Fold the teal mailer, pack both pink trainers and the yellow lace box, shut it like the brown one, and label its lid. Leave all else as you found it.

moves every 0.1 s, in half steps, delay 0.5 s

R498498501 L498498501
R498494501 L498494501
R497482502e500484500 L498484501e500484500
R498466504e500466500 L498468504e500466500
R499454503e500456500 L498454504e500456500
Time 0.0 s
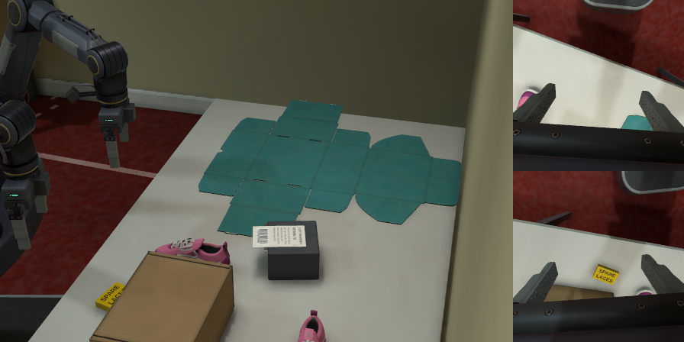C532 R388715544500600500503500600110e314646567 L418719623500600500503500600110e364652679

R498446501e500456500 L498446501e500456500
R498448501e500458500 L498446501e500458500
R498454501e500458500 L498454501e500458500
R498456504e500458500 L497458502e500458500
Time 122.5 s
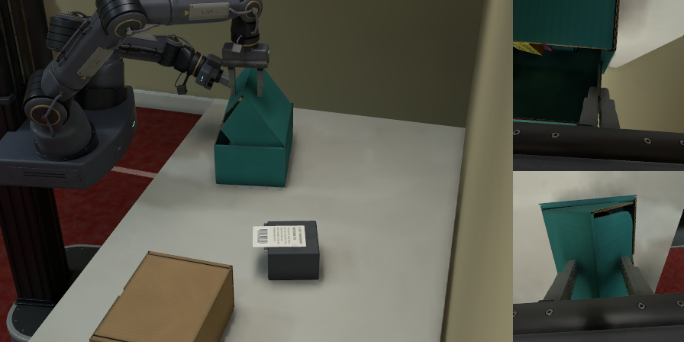C532 R492708675500600500401500512056e426637634 L490724717589545487514500599002e384666677

L498498500
hold
hold
L489494507
L467478522502498502500e473476512
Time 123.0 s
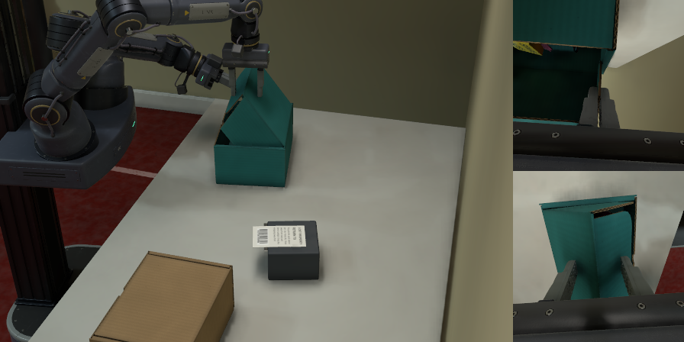C532 R492708675500600500401500512056e426637634 L490724717589545488514500599002e384666678

L461472541507492507500
L484484565516478516500
R498508502497500492500 L516502579525470523500
R489520507495500478500 L531506583528472531500
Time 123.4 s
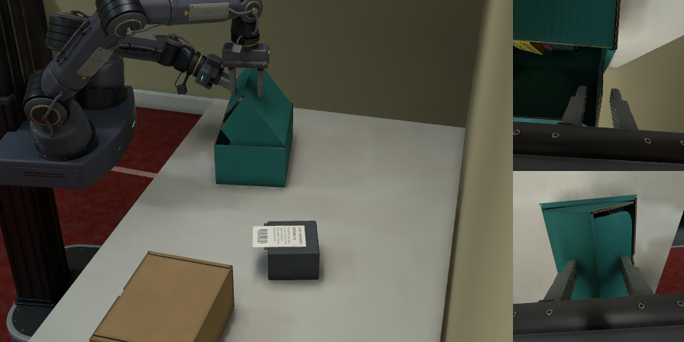C532 R492708675500600500401500512056e426637634 L489723717589545487514500599030e383665678

R481528510496500470500 L528504575524478533500e572380602
R481524509498500472500 L521496554517490526500
R484520504499500478497 L514498532511500521500
R486518502498500482496 L513498525507504519500
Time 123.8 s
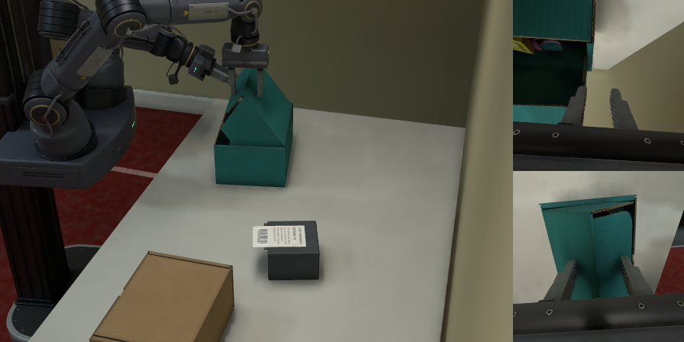C532 R492708675501600500401501512056e426636634 L485720727585552501504492600030e382652685

R488518502496500484509 L515496522506504517500
R486518502498500482500 L515492524507506519500
R484526502497500476500 L515488526505510526500
R482532502496500472500 L515484526502516532500
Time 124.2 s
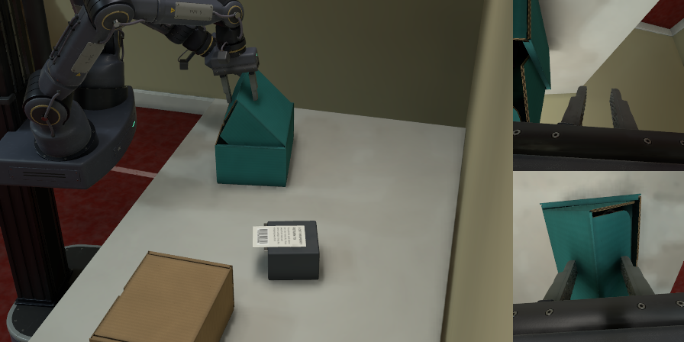C532 R488713676519598498403519512056e417631632 L491721741571567520496476597030e395628709

R482538502496500468500 L517484526503520536500
R486538500496500466500 L522486527503524542500
R486538500496500472500 L522484527502528546500
R488524502500500502500e518510496 L519486524499528542500
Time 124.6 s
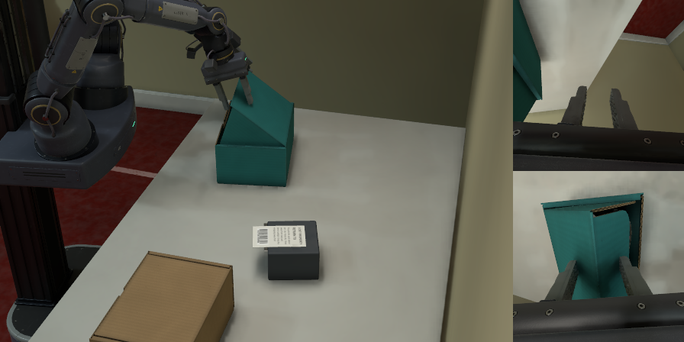C532 R486717676533594496406533512053e413627633 L494720746561576520504471596030e407617746

R490508501502500534500e527526460 L515488520501524536500
R492500499506500550500e533534455 L512488517500520530500
R488504500508500560500e548542466 L507492511501512520500
R486506502508500565500 L501496506
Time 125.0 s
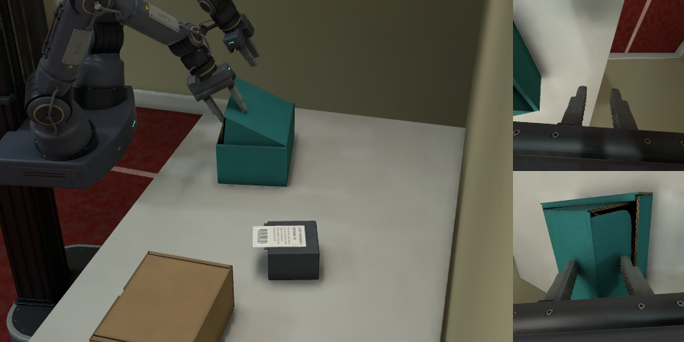C532 R483725677554584493417555510056e411624639 L499716752540591515526474593030e415619764

R486516504509500553500
R488524504506500533500
R492528503502500516500
R494526501
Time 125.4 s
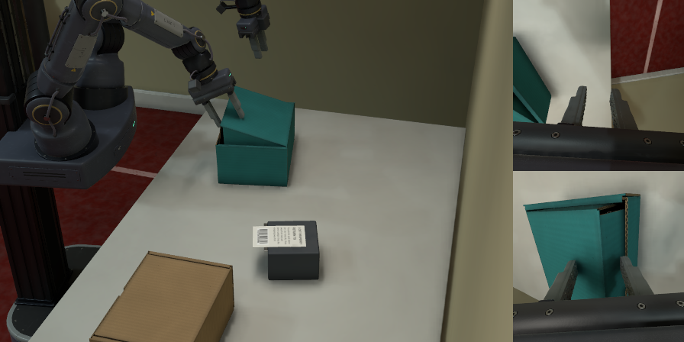C532 R481728677533594495407534512055e417631632 L503714756517598509547484587030e423623766

R496518501
hold
hold
hold
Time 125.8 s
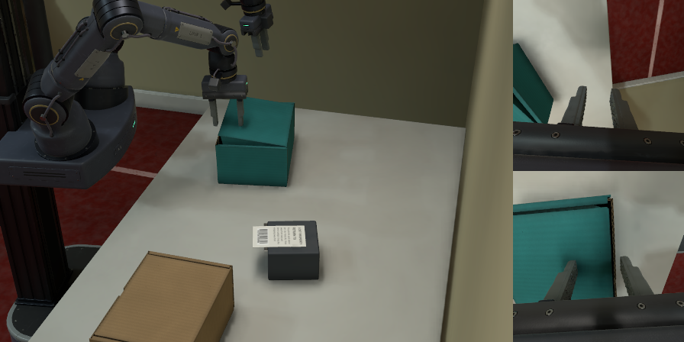C532 R479732677501600500401501513055e427638630 L503714756516598510547484587030e423623766

R499462496500502500500
R500432486502510498500
R504442449503540490500
R508472406504572481500
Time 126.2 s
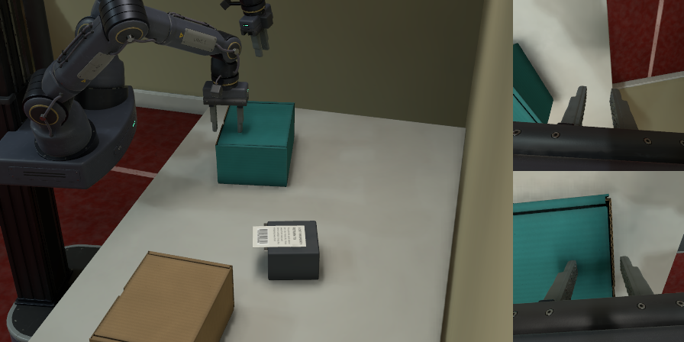C532 R479735678501600500401501513055e427639630 L503714756516598510547484587030e423623766

R512490388507586477500
R511494386513588474500
R512498388517588474500
R512502388519586475500
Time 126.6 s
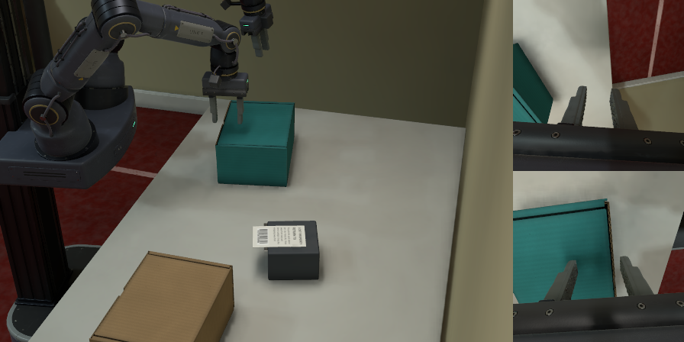C532 R479725673504600500403504526055e420634628 L503714756516598510547484587030e423623766

R512504388523586475500
R512506390529584474500
R512508392533582474500
R513508396535580475500
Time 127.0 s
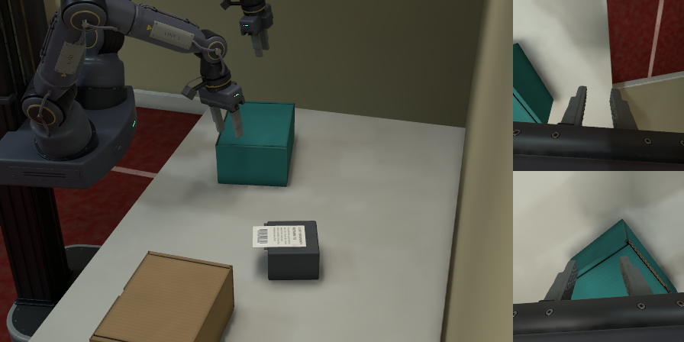C532 R482724648523597501441513579055e406628622 L503714756516598510547484587030e424623766

R511510394539580475500
R509510400543576474500
R507512400547574474500
R509512400551572473500
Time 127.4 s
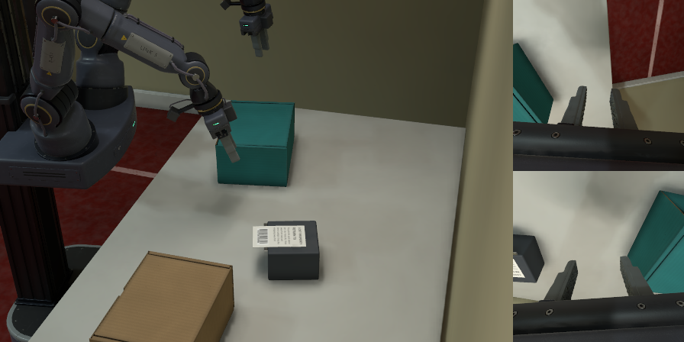C532 R485726625541591500501499600055e397626619 L503714756516598510547484587030e424623766

R508512406553568475500
R504514407557566474500
R503514411559564474500
R499510415557558474500
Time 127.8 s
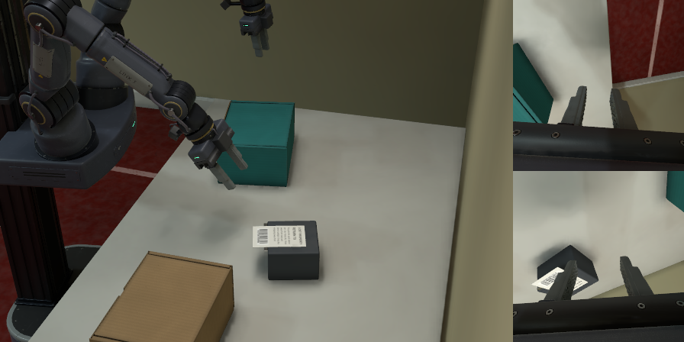C532 R487728602558582500553463577055e394630611 L503714756516598510547484587030e424623766

R499504448536534483500
R498500482513512494500
hold
hold
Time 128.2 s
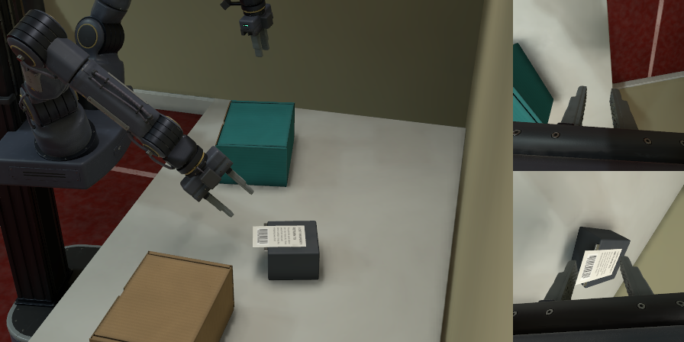C532 R489732581572570499568430522055e387642594 L503714756516598510547484587030e424623766

hold
hold
hold
R498500502
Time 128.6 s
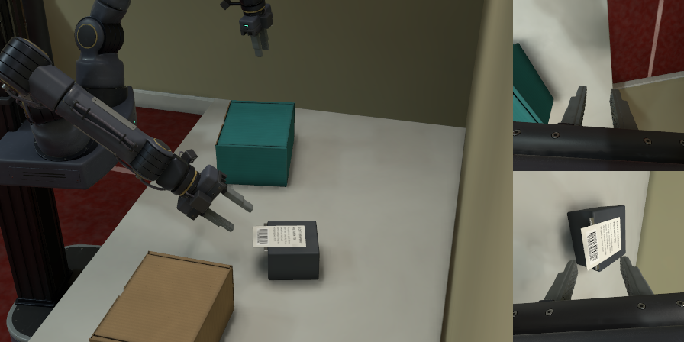C532 R489732574577564499564423498055e383648589 L503714756516598510547484587030e424623766

hold
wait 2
R498498502500500500518
hold
hold
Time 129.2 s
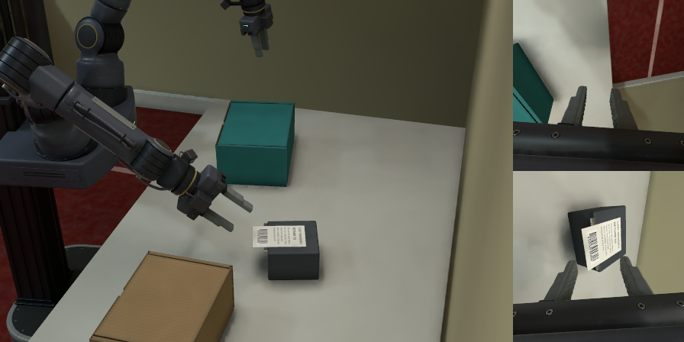C532 R489733575576564499564424498055e383648589 L503714756516598510547484587030e424623766

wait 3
R508506503
R527520503
R537530503
R537530503
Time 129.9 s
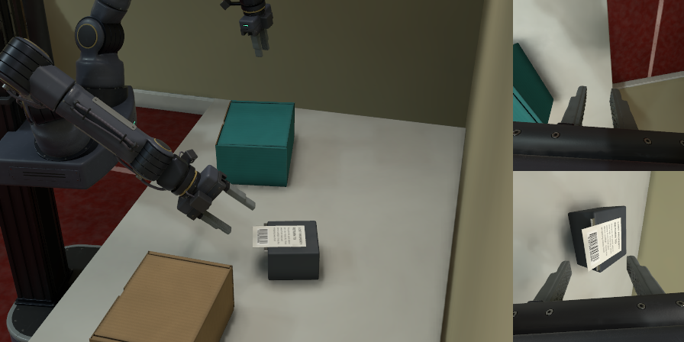C532 R489733575576565499564424498073e383648589 L503714756516598510547484587030e424623766

R533526502
R528522500
R518516502
hold
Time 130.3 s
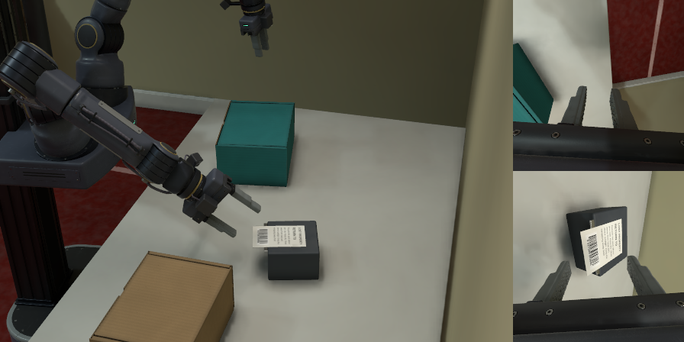C532 R494737575576565499565424498073e388651587 L503714756516598510547484587030e424623766

R500498502
R498496502498498500500
hold
hold
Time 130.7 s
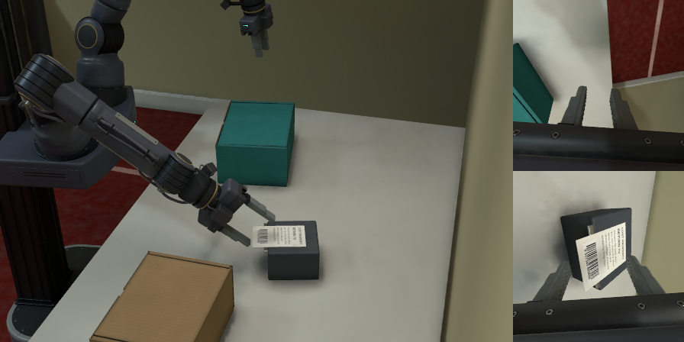C532 R500742575576565499565424498073e394656586 L503714756516598510547484587030e424623766

hold
hold
R498496500
hold
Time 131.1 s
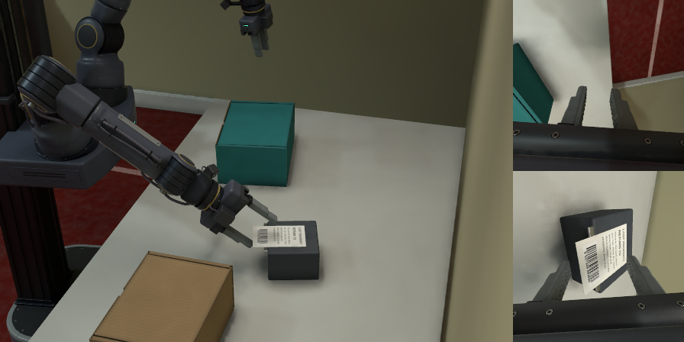C532 R501742575576565499565424500073e394656586 L503714756516598510547484587030e424623766

R498498500
hold
R498498500
R498498500500500498460
R498498502500500498460
R498498502500500500460
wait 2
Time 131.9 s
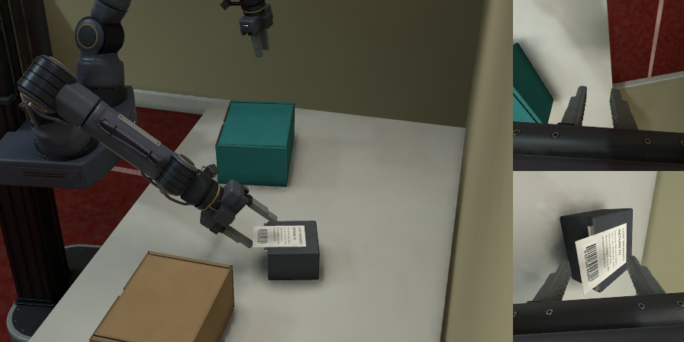C532 R501742575576565499565424500073e394656586 L503714756516598510547484587030e424623766

R498498502500500500460
R498498502500500500460
R498496502500500500467
hold
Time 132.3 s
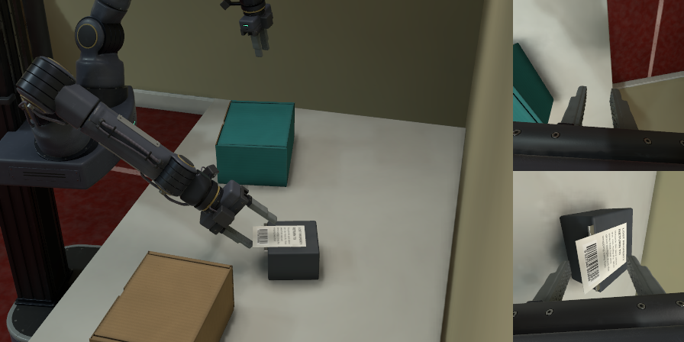C532 R500742575576564499564424500061e394657585 L503714756516598510547484587030e424623766

hold
R496498501
R496480502
R496454502
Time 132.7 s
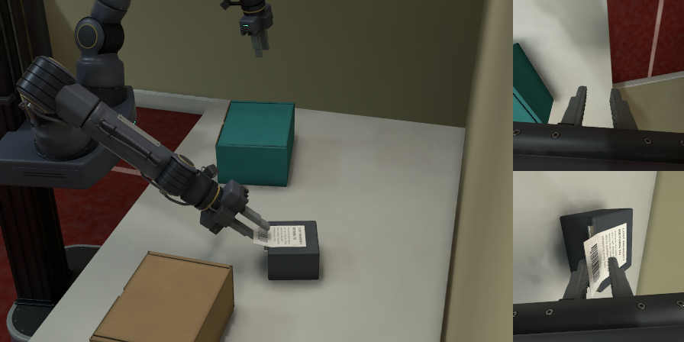C532 R500742575576565499564424499011e394656585 L503714756516598510547484587030e424623766

R496434502e491456527
R498424500
R500418500
R499418508500498500500
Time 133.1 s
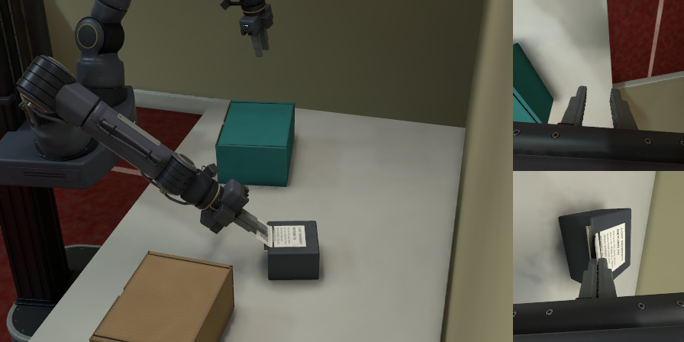C532 R501740575577564499564423499000e394655586 L503714756516598510547484587030e424623766

R497426543499486504500
R496436581497474508500
R496452609496464513500
R496458628496456513500
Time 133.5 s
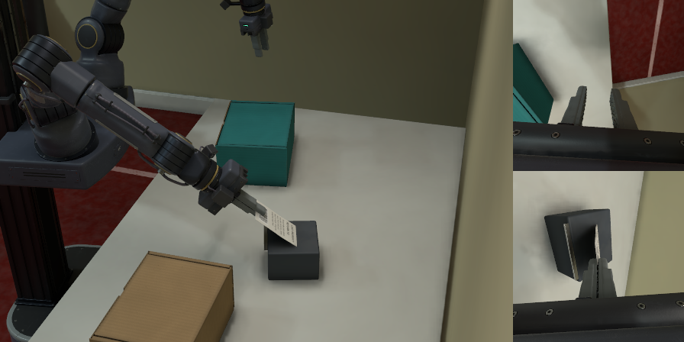C532 R500725574576564499564424499000e392645593 L503713756516598510547484587030e423623766

R495466632497452510500
R493470632497450508500
R493472636499448508500
R495474634501448506500
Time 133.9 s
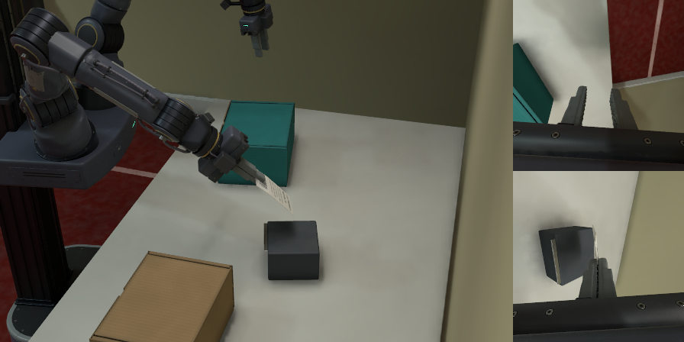C532 R500712590572569511568427512000e391635602 L503714756516598510547484587030e424623766

R495480636502448504500e532514498
R493486636504448501500e540520495
R493492632506448499500e550524496
R493496636508446499500e560530496
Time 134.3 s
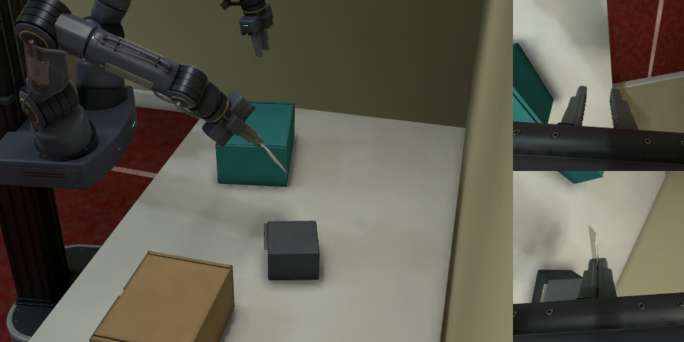C532 R499705618558574533563433538000e393632607 L503714756516598510547484587030e424623766

R493502634510448497500e568538499
R493508634511448494500e575546502
R493516630513450492500
R492520622515452492500
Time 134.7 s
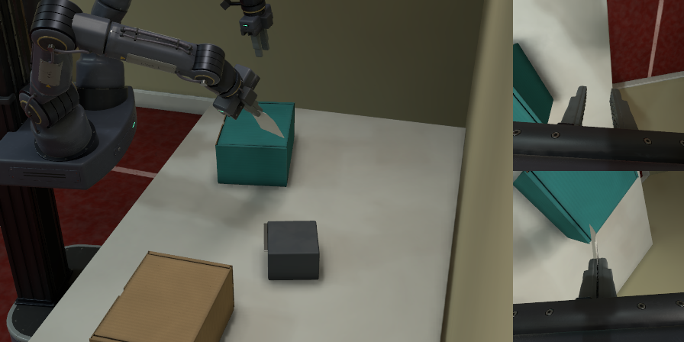C532 R498702647540574555545433558000e401635607 L503713756516598510547484587030e423623766

R493514573509472495500
hold
hold
hold
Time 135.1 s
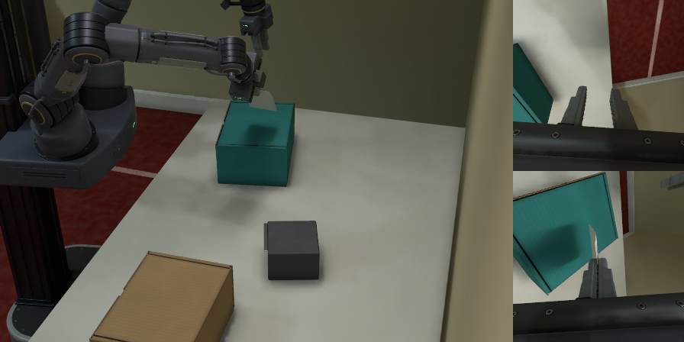C532 R497704677517568572518426565000e416645608 L503714756516598510547484587030e423623766

R500498500
hold
R498510498
R496532497
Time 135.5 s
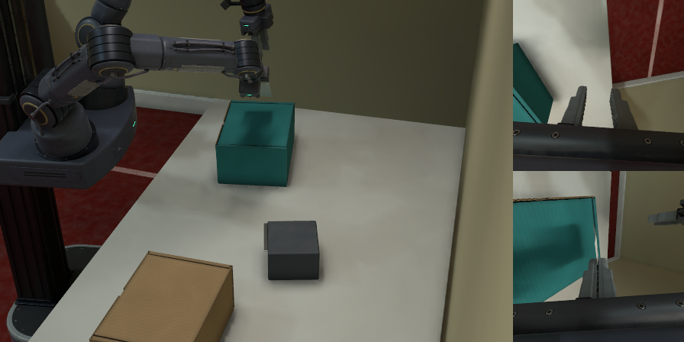C532 R497706686509564576508424564000e423649609 L503714756516598510547484587030e423623766

R495544495
R497540494
R496536488
R495538478 L498498500
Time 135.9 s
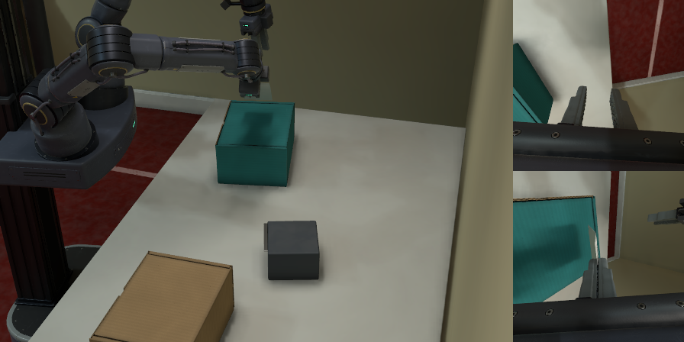C532 R497707686509564576508424564000e423649609 L503714756516598510547484587030e423623766

R494544471
R494550469
R495548474
R495540480
